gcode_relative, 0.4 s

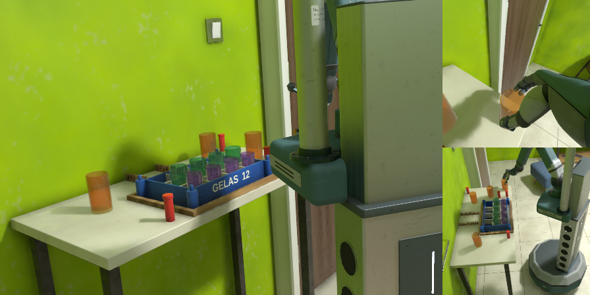R 601 -67 92, 35 36 -87, 72 -70 0, 67, tips 15 6 124, 21 88 126, 4 88 125. Base. Camera -848 504 411, 96 -19 -22, -22 -97 -8

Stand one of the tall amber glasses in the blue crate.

G91 G1 X-0.5 Y0.1 Z-0.3 A0.0 B0.0 C0.0 S58.2
M100 (thumb) 0.0 5.0 0.0
M100 (index) 0.0 -3.2 0.0
M100 (middle) -0.1 -4.8 0.0
